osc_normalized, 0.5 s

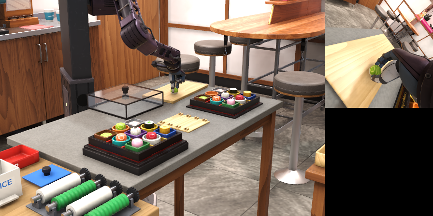R 291 -201 41, 0 0 -100, 62 79 0, 27, tips 13 19 105, 19 59 105, 6 59 105, -9 34 52, -18 33 47. Base. Camera -461 -1998 607, 34 88 -32, 93 -36 -1

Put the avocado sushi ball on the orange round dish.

[0.307, -0.353, 0.308, 0.002, -0.003, -0.075, 0.72, 0.000, 0.000, 0.000, 0.000, 0.000, 0.000, 0.000, 0.000, 0.000, 0.000, 0.000, 0.000, 0.000, 0.000, 0.000, 0.000, 0.000, 0.000]
